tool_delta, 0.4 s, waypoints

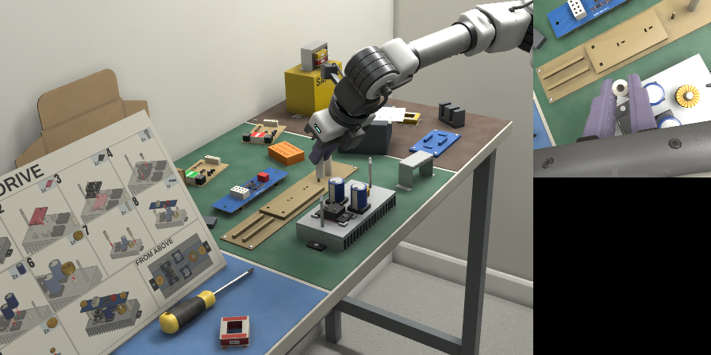R 57 556 1150, -35 82 45, 79 0 61, 13. Base. Camera 697, -3 46 89, 100 7 0

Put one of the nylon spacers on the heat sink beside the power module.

R459455460500500500496
